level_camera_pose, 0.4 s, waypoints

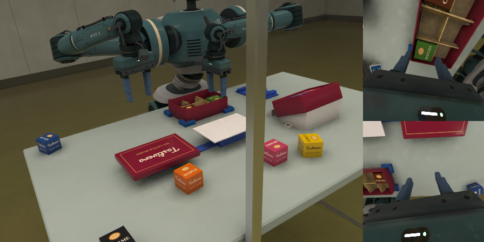R -153 311 885, 1 100 -1, -74 0 -67, 57. L 99 393 1091, 0 100 0, -53 0 84, 62. Base. Camera 469, -3 42 91, 100 8 0
R462578471501600499426500433057 L525598523500600500447500584062 B500500500

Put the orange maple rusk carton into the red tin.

R471582452506599492424500435057 L543593532500600500428500570066
